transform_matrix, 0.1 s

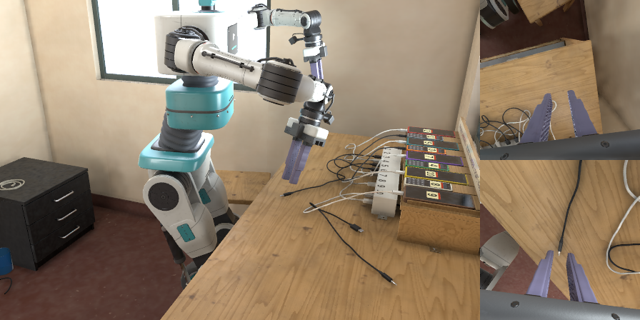R 340 -194 56, -27 -21 -94, 62 -78 0, 25. L 435 307 213, 18 0 -98, 33 94 6, 30. Base. Camera 338 -1314 557, -12 92 -37, 99 13 0
right matrix: 0.736 0.622 -0.270 0.340 0.584 -0.783 -0.214 -0.194 -0.344 0.000 -0.939 0.056; gripper: 0.025
left matrix: -0.925 0.332 0.183 0.435 0.338 0.941 0.001 0.307 -0.172 0.063 -0.983 0.213; gripper: 0.030
base: 0.000 0.000 0.000

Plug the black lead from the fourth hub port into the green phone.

right matrix: 0.744 0.610 -0.273 0.339 0.572 -0.793 -0.210 -0.194 -0.345 0.000 -0.939 0.026
left matrix: -0.926 0.332 0.182 0.435 0.338 0.941 0.001 0.307 -0.171 0.063 -0.983 0.213
